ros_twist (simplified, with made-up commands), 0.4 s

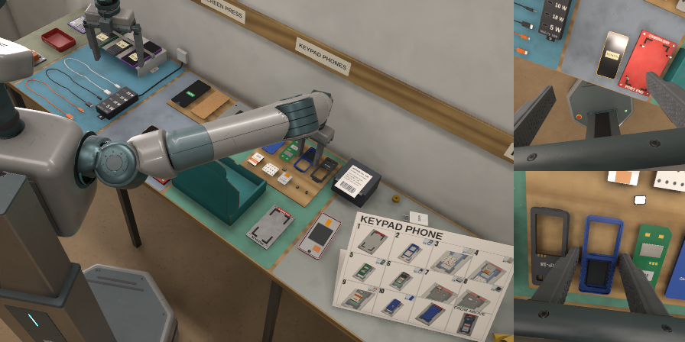R 519 -693 30, 0 0 -100, 49 87 0, 57. L 518 -66 348, 0 0 -100, 0 -100 0, 128. Base. Camera -593 -632 1279, 63 7 -77, 16 -99 5

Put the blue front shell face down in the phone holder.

right_twist: {linear: {x: -0.001, y: 0.000, z: 0.000}, angular: {x: -0.01, y: -0.01, z: 0.00}}
right_gripper: {position: 0.046}
left_twist: {linear: {x: 0.000, y: 0.000, z: 0.000}, angular: {x: 0.00, y: 0.00, z: 0.00}}
left_gripper: {position: 0.128}
cmd_vel: {linear: {x: 0.000, y: 0.000}, angular: {z: 0.000}}
